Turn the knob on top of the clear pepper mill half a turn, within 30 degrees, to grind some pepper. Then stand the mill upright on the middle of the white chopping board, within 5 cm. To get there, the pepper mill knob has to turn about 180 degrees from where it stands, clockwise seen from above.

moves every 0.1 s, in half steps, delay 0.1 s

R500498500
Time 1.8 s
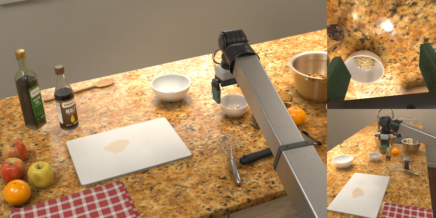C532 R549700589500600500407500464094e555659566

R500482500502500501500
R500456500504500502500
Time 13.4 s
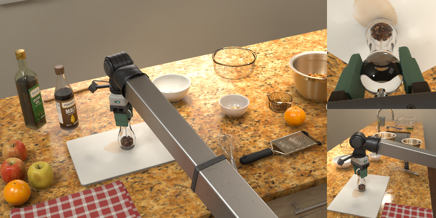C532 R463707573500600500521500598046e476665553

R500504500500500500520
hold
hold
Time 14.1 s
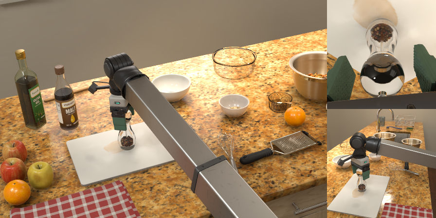C532 R462707573500600500521500598094e476665553

R489436504
R478420505
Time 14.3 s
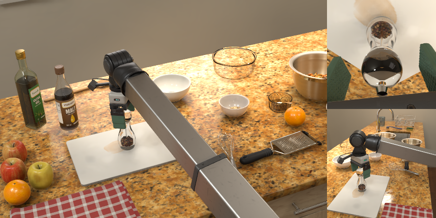C532 R462702573500600501521500598094e475659553

R464418508
R456424511
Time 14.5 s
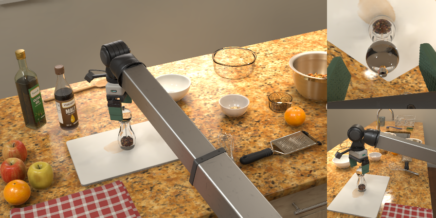C532 R459694574500600501521500598094e471651554

R461438509
R471456506
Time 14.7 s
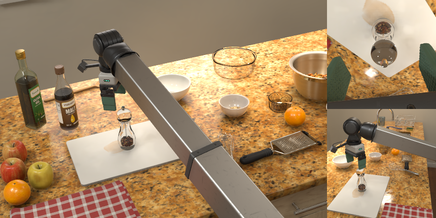C532 R454686575500600500521500598094e467644556

R486476502
R497490501
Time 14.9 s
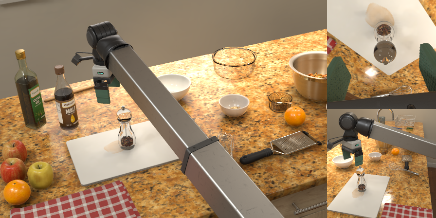C532 R451682576500600500521500598094e465642556

hold
R502498501
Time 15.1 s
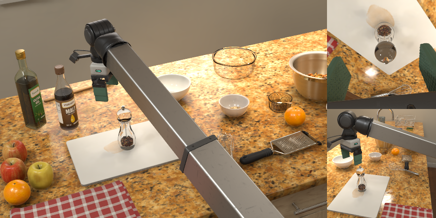C532 R451682575500600500521500598094e465642556

hold
hold
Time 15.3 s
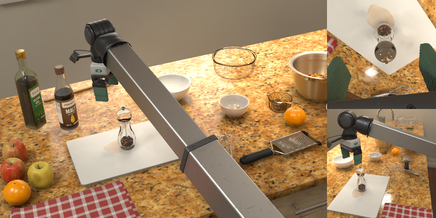C532 R451682575500600500521500598094e465642556

hold
hold
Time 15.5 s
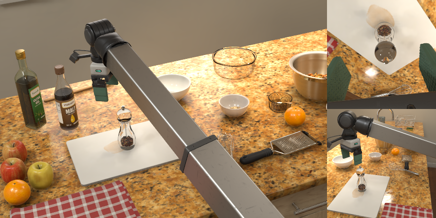C532 R451682575500600500521500598094e465642556

hold
hold
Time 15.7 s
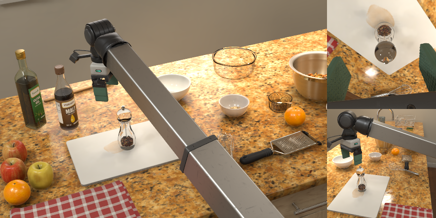C532 R451682575500600500521500598094e465642556

done
